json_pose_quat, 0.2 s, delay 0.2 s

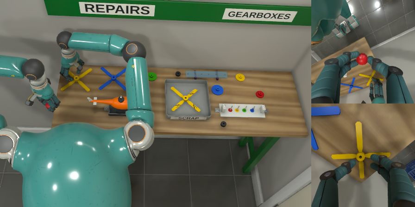R 519 41 49, 0 -1 -100, -66 75 0, 34, tips 0 -26 146, 12 25 147, -12 25 147. L 280 116 176, 1 -1 -100, 57 82 0, 17, tips 0 17 144, 12 -16 146, -12 -17 146. Base. Camera -440 -170 1342, 51 -10 -85, -9 -99 7
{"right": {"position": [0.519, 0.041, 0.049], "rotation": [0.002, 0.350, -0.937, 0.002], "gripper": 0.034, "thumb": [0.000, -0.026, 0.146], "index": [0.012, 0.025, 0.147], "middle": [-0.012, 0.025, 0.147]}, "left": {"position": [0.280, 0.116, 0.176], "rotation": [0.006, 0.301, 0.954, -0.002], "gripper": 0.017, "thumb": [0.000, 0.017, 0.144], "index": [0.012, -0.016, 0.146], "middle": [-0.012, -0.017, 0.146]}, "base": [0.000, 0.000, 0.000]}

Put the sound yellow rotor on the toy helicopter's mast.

{"right": {"position": [0.523, 0.035, 0.035]}, "left": {"position": [0.280, 0.115, 0.176], "gripper": 0.002, "thumb": [0.000, -0.009, 0.131], "index": [0.012, 0.004, 0.137], "middle": [-0.012, 0.005, 0.136]}}
